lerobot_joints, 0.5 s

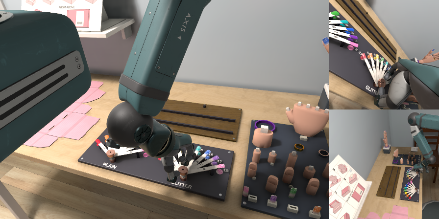R joints 30 81 134 -72 -20, 299 -136 841, -9 -19 -98, 97 -25 -4, 16, tips 17 25 106, 17 68 107, 6 43 74. Torso joints 863. Base. Camera -45 -256 1273, 76 33 -56, 34 -93 -9
{"j1.pos": 30.3, "j2.pos": 81.1, "j3.pos": 134.4, "j4.pos": -71.9, "j5.pos": -19.9, "grip.pos": 16, "thumb_x.pos": 17.0, "thumb_y.pos": 25.2, "thumb_z.pos": 106.4, "index_x.pos": 17.1, "index_y.pos": 68.5, "index_z.pos": 107.4, "middle_x.pos": 6.3, "middle_y.pos": 43.4, "middle_z.pos": 74.0, "t1.pos": 863.2, "forward.pos": 0.0, "left.pos": 0.0, "turn_left.pos": 0.0}

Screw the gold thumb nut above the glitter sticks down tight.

{"j1.pos": 30.2, "j2.pos": 82.9, "j3.pos": 132.3, "j4.pos": -72.4, "j5.pos": -21.9, "grip.pos": 16, "thumb_x.pos": 17.0, "thumb_y.pos": 24.8, "thumb_z.pos": 106.5, "index_x.pos": 17.3, "index_y.pos": 68.1, "index_z.pos": 107.9, "middle_x.pos": 6.3, "middle_y.pos": 43.5, "middle_z.pos": 74.0, "t1.pos": 863.2, "forward.pos": 0.0, "left.pos": 0.0, "turn_left.pos": 0.0}
